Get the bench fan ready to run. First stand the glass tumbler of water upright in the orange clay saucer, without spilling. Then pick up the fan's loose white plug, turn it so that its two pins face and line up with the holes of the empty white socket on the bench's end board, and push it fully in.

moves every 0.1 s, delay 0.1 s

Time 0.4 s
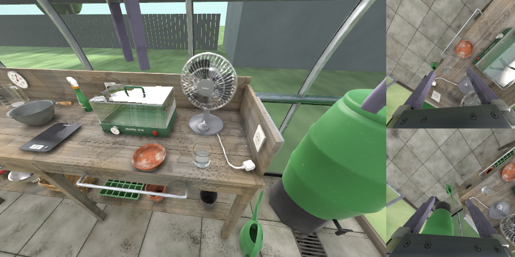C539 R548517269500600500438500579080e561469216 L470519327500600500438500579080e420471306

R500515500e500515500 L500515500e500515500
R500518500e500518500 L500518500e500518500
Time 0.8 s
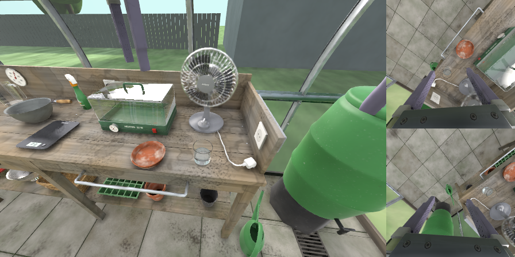C539 R548517269500600500438500579080e561469216 L470519327500600500438500579080e420471306

R500526500e501524499 L500526500e499523499
R500523500e500523500 L500523500e500522500
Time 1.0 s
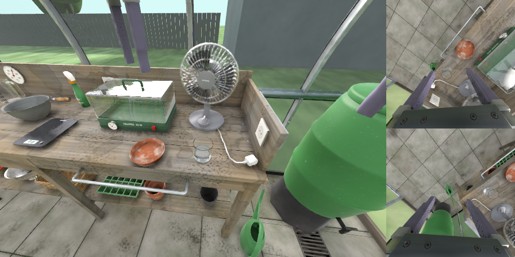C539 R548518269500600500438500578080e561470216 L470520327500600500438500579080e420471306

R500521500e500522500 L500521500e500522500
R500521500e500522500 L500521500e500522500
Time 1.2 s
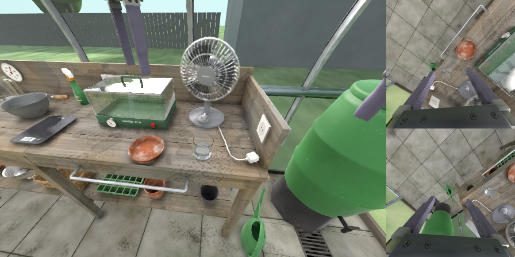C539 R548519269500600500438500579080e561470216 L470521327500600500438500579080e420471306

R500522500e500522500 L500522500e500522500
R500521500e500521500 L500521500e500522500
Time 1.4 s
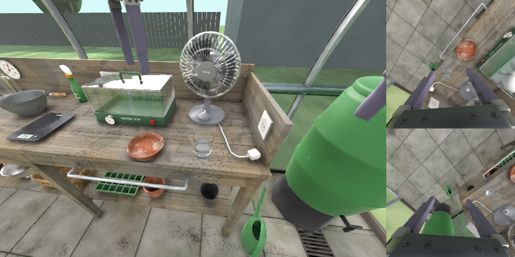C539 R548519269500600500438500578080e561470216 L470521327500600500438500579080e420471306

R500522500e500522500 L500522500e500522500
R500521500e500521500 L500521500e500522500
